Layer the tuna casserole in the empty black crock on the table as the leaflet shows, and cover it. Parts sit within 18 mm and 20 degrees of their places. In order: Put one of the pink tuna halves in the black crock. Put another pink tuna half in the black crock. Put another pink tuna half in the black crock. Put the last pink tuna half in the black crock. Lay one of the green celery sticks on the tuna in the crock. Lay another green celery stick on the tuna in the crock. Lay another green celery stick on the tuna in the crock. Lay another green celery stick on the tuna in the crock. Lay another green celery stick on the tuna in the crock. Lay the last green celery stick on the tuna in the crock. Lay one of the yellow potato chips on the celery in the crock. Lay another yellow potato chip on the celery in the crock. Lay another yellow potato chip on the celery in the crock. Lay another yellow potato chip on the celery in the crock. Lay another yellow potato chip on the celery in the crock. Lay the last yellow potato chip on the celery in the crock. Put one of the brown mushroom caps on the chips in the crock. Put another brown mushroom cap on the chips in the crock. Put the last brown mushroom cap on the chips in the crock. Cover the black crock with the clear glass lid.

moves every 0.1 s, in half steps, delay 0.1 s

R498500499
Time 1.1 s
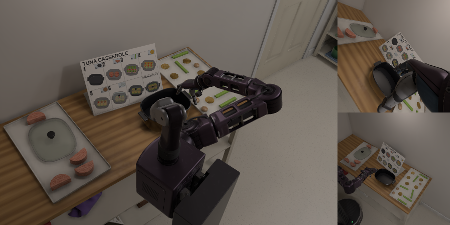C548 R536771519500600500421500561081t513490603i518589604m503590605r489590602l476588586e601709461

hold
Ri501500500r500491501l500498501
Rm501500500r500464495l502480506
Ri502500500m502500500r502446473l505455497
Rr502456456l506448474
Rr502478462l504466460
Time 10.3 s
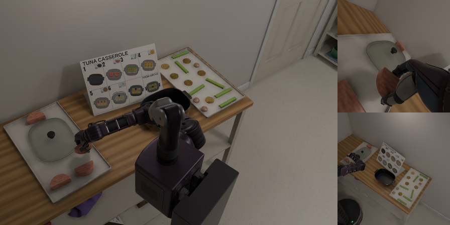C548 R426823491500600500424500565041t512503605i520556605m505557605r492535547l482535543e505769496

R595472559499508498500e595472545
R595478559500508500500e596472536
R596480561500508500500
R596480561499508498500
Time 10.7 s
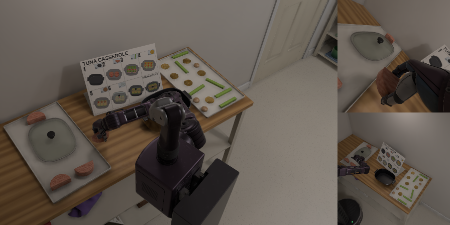C548 R445819504500600500428500570041t512503605i520556605m505557605r492535547l482535543e524763504

R596480561499508498500
R596484563500510500500
R596486561500510500500
R596486561500508500500
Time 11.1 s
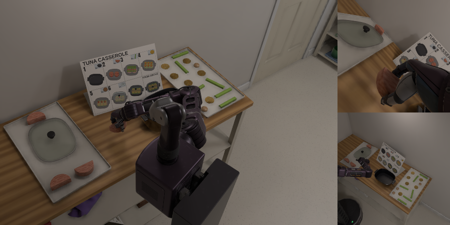C548 R462816516500600500432500574041t512503605i520556605m505557605r492535547l482535543e544756506

R596488561501508498500
R596488563501508498500
R596492563500508500500
R594494562500508500500
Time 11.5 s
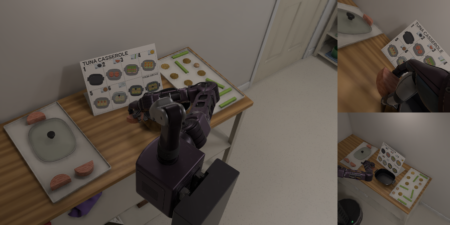C548 R481814529500600500436500577041t512503605i520556605m505557605r492535547l482535543e560747504

R596494563500508500500
R594496562500508500500
R589500559502508499500
R570510546
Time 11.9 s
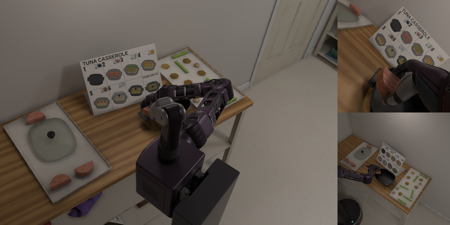C548 R500814542500600500441500581041t512503605i520556605m505557605r492535547l482535543e570739501

R549516531499504498500
R525514515
hold
R499500498502500499500
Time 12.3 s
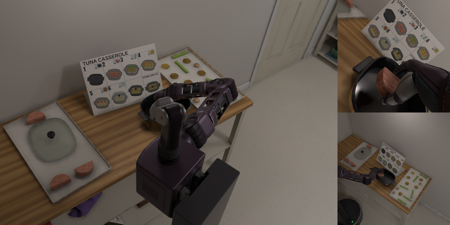C548 R507816547501600500442501582041t512503605i520556605m505557605r492535547l482535543e572738500

hold
hold
R499498498
R499518498
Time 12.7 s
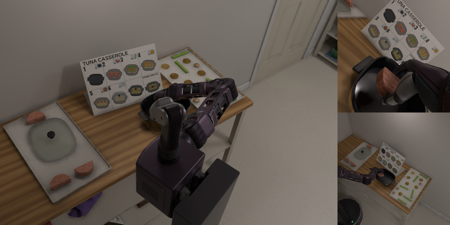C548 R507816547501600500442500582041t512503605i520556605m505557605r492535547l482535543e572738500

R498556501
R498584499
R500590500e467544510
R499576498e467538510
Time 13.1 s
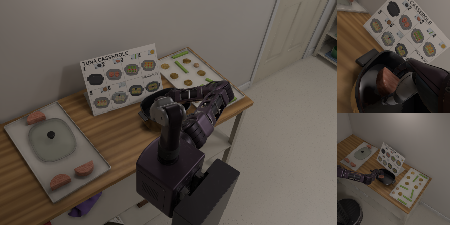C548 R507831547501600500442500582041t512503605i520556605m505557605r492535547l482535543e567746501

R499558498e475534506
R499540496
R499528496500500500500
R499516498t500506500i500496499m500497499
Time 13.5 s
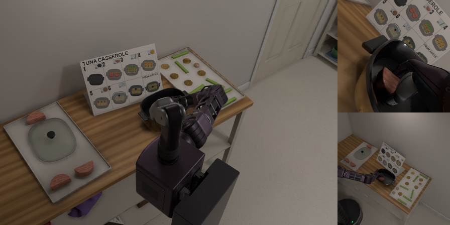C548 R507841547501600500442500582041t512503605i520556605m505557605r492535547l482535543e563751502

R499506498t500501500i500499500m500499500
Rt500498500i500502500m500502500
Rt500498500i500503500m500503500
hold
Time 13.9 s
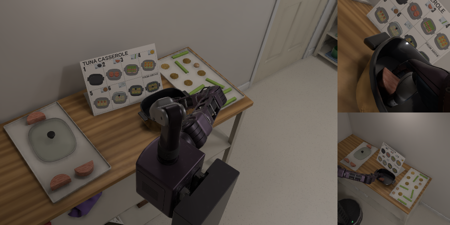C548 R507842547501600500442500582046t512500605i520559606m505559605r492535547l482535543e563752502

hold
hold
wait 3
R499474498
R499448498
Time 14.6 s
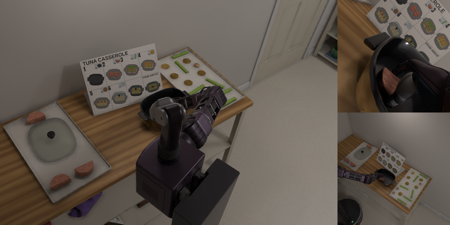C548 R507839547501600500442500582047t512500605i520560605m505560605r492535547l482535543e563751502

R499420498t500501500i500510500m500510500r500499503l500499503
R499406498t500502500i500512500
R499402496t500504500m500509500l501498503
R499416496t500506500r500501504l501499504
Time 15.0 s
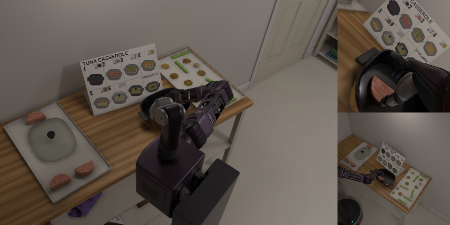C548 R507823547501600500442500582055t512502605i520570606m505570605r492534550l482534545e570741501

R499450496t500506500r500500503l500500503
R498482499r500500503l500500503
hold
Rr500500502
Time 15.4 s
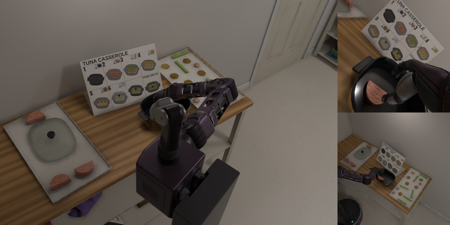C548 R507816547501600500442500582051t512507605i520571605m505571605r492534554l482533549e572738500

R499500498l500500501
B501500504
Rr500499501 B503501516
B507503532
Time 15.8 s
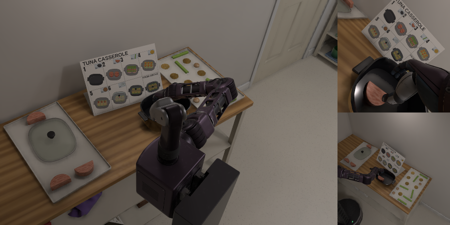C548 R502816546500600500440500580051t512507605i520571605m505571605r492534555l482533550e569738501

R496500499500500500500 B510504547
B513505558
B514506565
B514507568
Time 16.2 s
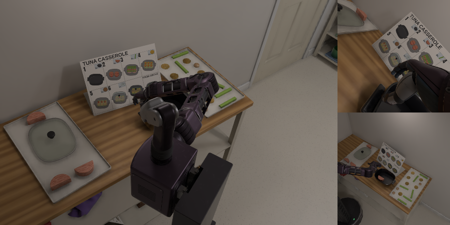C548 R468816542500600500426500568051t512507605i520571605m505571605r492533556l482533550e545738509

B513506566
R501498496 B513505560
B511504549
B507503534
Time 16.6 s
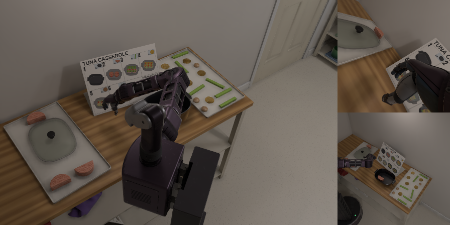C548 R440816533500600500417500555051t512507605i520571605m505571605r492533556l482533550e517738513

B503502518
B502501510
B504500516
B507499532
